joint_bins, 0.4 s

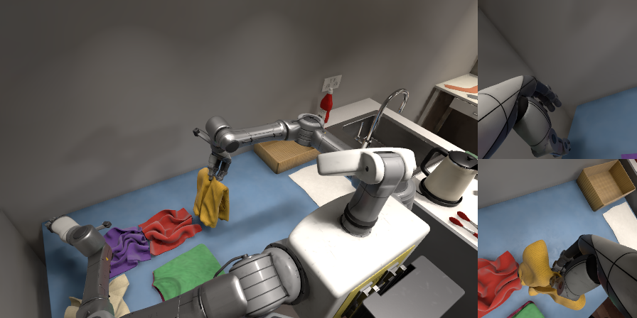R joints 83 25 -66 98 85 -100 152, 593 87 283, -24 50 -84, 36 -76 -55, 0, tips 18 48 131, 24 63 136, 6 61 134, -11 56 131. L joints 21 63 -35 79 -2 -38 84, 716 631 144, 41 23 -88, -78 -41 -47, 59, tips 12 -13 134, 25 -89 136, 7 -88 135, -11 -90 131. Torso joints 795. Base. Camera -120 446 1081, 63 -42 -66, -52 -85 5

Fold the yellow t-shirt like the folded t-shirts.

134 123 129 124 129 128 86 0 128 128 128 128 128 128 128 128 128 128 128 128 128 128 128 128 128 128 128 147 128 128 128 128 128 128 128 128 128 128 128 128 128 128 128 128
